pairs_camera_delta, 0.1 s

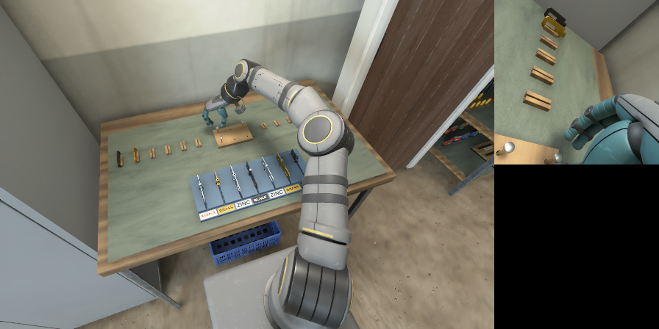R -102 -137 816, 0 62 79, -98 -14 11, 24, tips 12 21 105, 19 58 106, 6 58 106. Base. Camera 623, 0 -61 -79

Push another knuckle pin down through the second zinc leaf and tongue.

position x=+1 y=+3 z=+6 grip=-6 thumb thumb_x=+0 thumb_y=+5 thumb_z=+0 index index_x=+1 index_y=-5 index_z=+0 middle middle_x=+0 middle_y=-4 middle_z=+0 | base forward=+0 left=+0 turn_left=+0.0
